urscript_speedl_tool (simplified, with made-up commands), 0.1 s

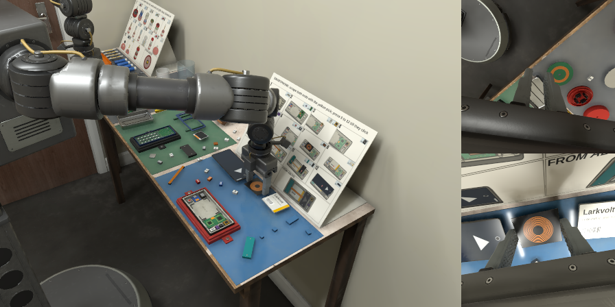R 85 780 896, 0 100 0, 59 0 -80, 66. L -509 646 1304, 0 100 0, 37 0 93, 18. Base. Camera 797, 0 60 80, 100 0 0

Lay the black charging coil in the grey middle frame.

right: speedl(in_tool([0.003, -0.002, -0.139, 0.00, 0.00, 0.00]), a=5)
right: rq_move(105)
left: speedl(in_tool([0.000, 0.000, 0.000, 0.00, 0.00, 0.00]), a=5)
left: rq_move(212)
set_base([0.000, 0.000, 0.00])
